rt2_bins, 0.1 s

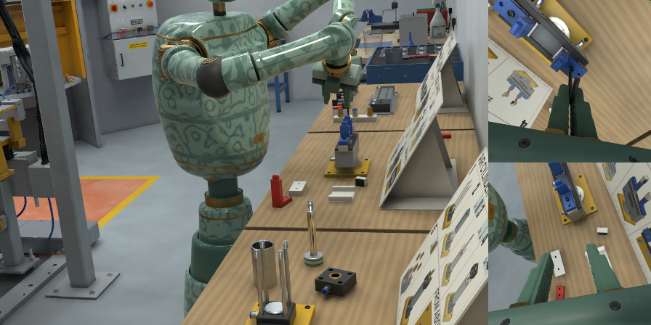R 493 -193 258, -26 56 -79, 97 15 -21, 42. L 413 87 208, 3 2 -100, -71 70 -1, 4. Base. Camera 1147 -1761 610, -49 82 -28, 87 49 -9

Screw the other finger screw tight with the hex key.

0 128 128 128 128 128 128 158 128 128 125 128 128 127 255 128 128 128
